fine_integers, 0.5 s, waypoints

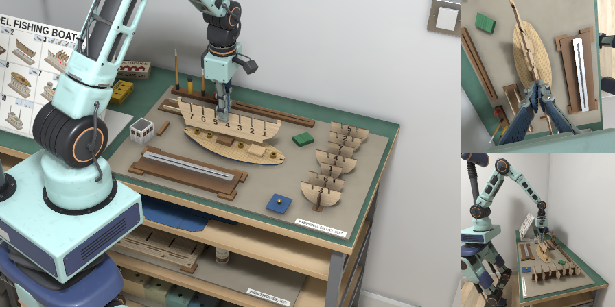R 504 18 926, 2 0 -100, -95 -30 -2, 3. Camera -630 -931 2017, 60 49 -64, 64 -77 0
50433,1768,92647,-25252,18498,-267,259

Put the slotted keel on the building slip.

38838,2414,92424,-25301,18547,-108,0
